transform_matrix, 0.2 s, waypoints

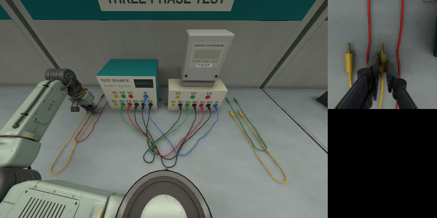R 674 400 22, 21 1 -98, 0 -100 -1, 11. Base. Head 0 46. Camera 236 0 483, 70 0 -72, 0 -100 0
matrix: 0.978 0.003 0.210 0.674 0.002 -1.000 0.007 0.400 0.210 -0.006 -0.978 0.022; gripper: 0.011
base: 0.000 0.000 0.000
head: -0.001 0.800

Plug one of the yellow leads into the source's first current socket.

matrix: 0.978 0.004 0.208 0.669 0.004 -1.000 0.003 0.398 0.208 -0.002 -0.978 0.041; gripper: 0.000
